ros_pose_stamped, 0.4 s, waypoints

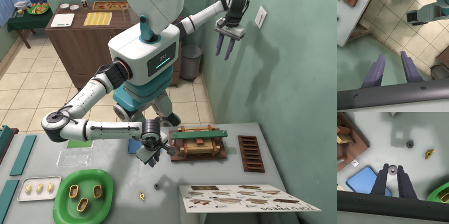R 393 -350 912, 0 -1 -100, -1 -100 1, 23. L 340 239 1111, 0 0 -100, -100 2 0, 41. Base. Camera 635 -567 1712, -37 47 -80, 77 64 2
right_pose: {position: {x: 0.3933, y: -0.3500, z: 0.9125}, orientation: {x: 1.000, y: -0.006, z: 0.002, w: 0.006}}
right_gripper: {position: 0.0226}
left_pose: {position: {x: 0.3400, y: 0.2395, z: 1.1113}, orientation: {x: -0.700, y: 0.714, z: 0.000, w: 0.001}}
left_gripper: {position: 0.0410}
base: {forward: 0.0000, left: 0.0000, turn_left: 0.000}

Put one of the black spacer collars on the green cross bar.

right_pose: {position: {x: 0.3960, y: -0.2368, z: 0.9554}, orientation: {x: 1.000, y: -0.006, z: 0.000, w: 0.003}}
right_gripper: {position: 0.0003}
left_pose: {position: {x: 0.3402, y: 0.2395, z: 1.1112}, orientation: {x: -0.700, y: 0.714, z: 0.000, w: 0.001}}
